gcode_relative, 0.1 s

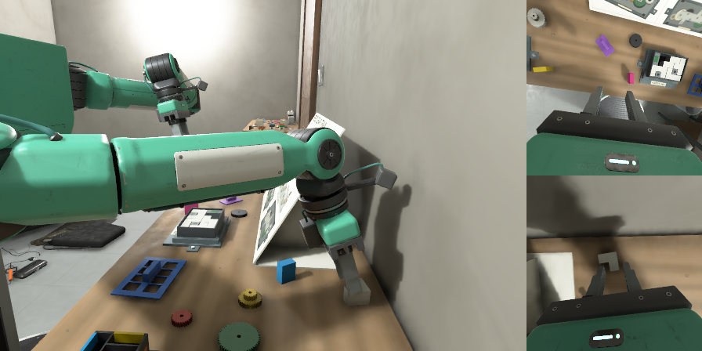R 809 -231 845, 34 5 -94, 16 -99 1, 34. L 435 185 973, 27 -4 -96, 0 -100 4, 43. Base. Camera 696 -688 1124, -5 97 -25, 100 6 2

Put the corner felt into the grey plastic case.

T1 G91 G1 X0.1 Y0.3 Z-2.8
